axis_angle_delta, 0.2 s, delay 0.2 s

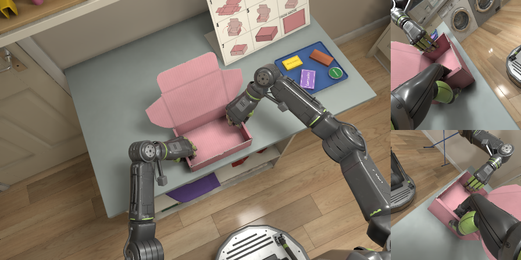R 559 -117 911, 0 1 -100, -21 98 0, 3, tips 17 32 124, 21 51 126, 3 49 123, -12 46 121, -27 49 109. L 536 111 875, 1 -3 -100, 0 100 -3, 4, tips 17 -42 121, 21 -61 124, 4 -61 124, -12 -62 121, -27 -67 109. Base. Camera 215 115 1867, 38 -8 -92, -40 -91 -9

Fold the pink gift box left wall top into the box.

right position: 0.0 0.1 -0.9; rotation: -0.30 0.95 0.05 0.4; gripper: 0.0; thumb: 0.5 4.1 -2.2; index: -0.3 -2.7 -1.4; middle: 0.1 -0.7 -0.4; ring: 0.1 -0.3 -0.2; little: 0.0 -0.1 0.0
left position: 0.5 -0.2 1.1; rotation: 0.72 0.39 0.58 0.5; gripper: 2.7; thumb: -0.1 1.6 0.2; index: 0.0 -0.9 0.1; middle: -0.1 -0.9 0.1; ring: 0.0 -0.8 0.1; little: 0.0 -0.7 0.0
base: 0.0 0.0 0.0
